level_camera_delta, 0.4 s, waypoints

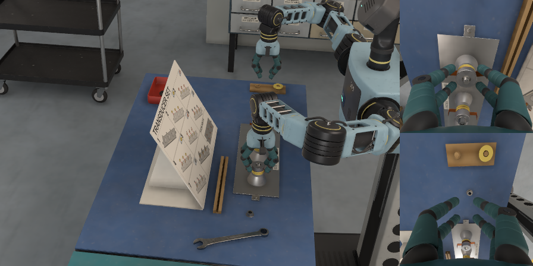R 258 1027 1841, 1 100 0, 99 -1 -13, 23, tips 19 -20 131, 19 20 131, -19 20 131, -19 -20 132. L 198 1096 1385, 0 100 0, -100 0 5, 37, tips 18 27 131, 19 -26 131, -19 -26 131, -19 26 131. Base. Camera 1164, 1 58 82, 100 -2 0

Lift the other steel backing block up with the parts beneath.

R500500500500500500501i500500500m500500500r500500500 L507444553500502500500t500499500i500500500m500500500r500500500 B500500500
